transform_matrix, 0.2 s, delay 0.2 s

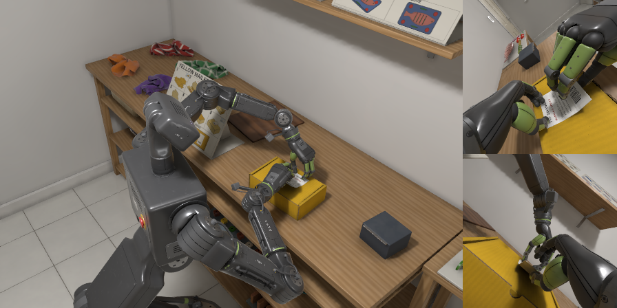R 490 63 959, 73 27 -63, 54 35 77, 27, tips 16 22 124, 24 65 125, 6 65 125, -10 40 62, -22 40 56. L 568 84 931, 1 -3 -100, -34 94 -3, 28, tips 15 -25 124, 24 -69 125, 6 -69 126, -10 -40 66, -21 -39 60. Base. Camera -226 -966 2022, 34 71 -61, 90 -44 0
right matrix: -0.427 0.538 0.727 0.490 0.897 0.352 0.266 0.063 -0.113 0.766 -0.633 0.959; gripper: 0.027; thumb: 0.016 0.022 0.124; index: 0.024 0.065 0.125; middle: 0.006 0.065 0.125; ring: -0.010 0.040 0.062; little: -0.022 0.040 0.056
left matrix: -0.941 -0.340 0.010 0.568 -0.340 0.940 -0.027 0.084 0.000 -0.029 -1.000 0.931; gripper: 0.028; thumb: 0.015 -0.025 0.124; index: 0.024 -0.069 0.125; middle: 0.006 -0.069 0.126; ring: -0.010 -0.040 0.066; little: -0.021 -0.039 0.060
base: 0.000 0.000 0.000

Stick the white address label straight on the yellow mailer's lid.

right matrix: -0.427 0.538 0.727 0.490 0.897 0.353 0.265 0.063 -0.114 0.765 -0.633 0.958; gripper: 0.026; thumb: 0.015 0.022 0.124; index: 0.023 0.066 0.125; middle: 0.006 0.064 0.124; ring: -0.010 0.040 0.065; little: -0.021 0.039 0.060
left matrix: -0.941 -0.337 0.009 0.540 -0.337 0.941 -0.029 0.076 0.001 -0.030 -1.000 0.940; gripper: 0.031; thumb: 0.015 -0.024 0.124; ring: -0.010 -0.040 0.065; little: -0.021 -0.038 0.060
